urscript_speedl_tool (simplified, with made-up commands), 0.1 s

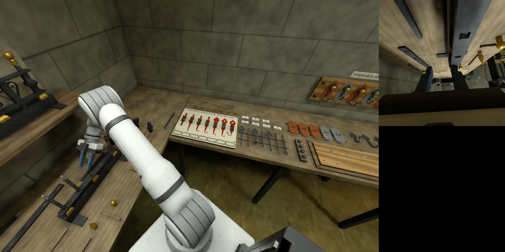R -514 654 388, -22 65 -73, 95 -1 -30, 36. Base. Camera 774, 0 70 72, 100 0 0

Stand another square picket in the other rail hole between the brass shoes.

speedl(in_tool([0.204, -0.130, -0.046, -0.02, 0.54, -0.02]), a=5)
rq_move(171)
set_base([0.000, 0.000, 0.00])
